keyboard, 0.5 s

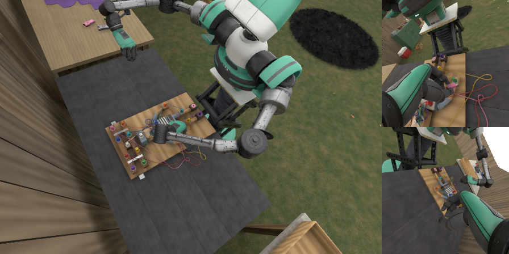R -233 704 749, -11 98 -17, 83 0 -56, 11, tips 22 31 124, 21 63 126, 5 50 120, -9 33 67, -20 34 60. L 49 812 366, 14 99 -6, -46 1 -89, 1, tips 23 -35 124, 21 -59 126, 5 -44 116, -9 -33 67, -20 -34 60. Base. Camera 928, 11 88 46, 99 -12 0

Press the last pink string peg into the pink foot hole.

L> r4 w112 i13 e10 j20 x1
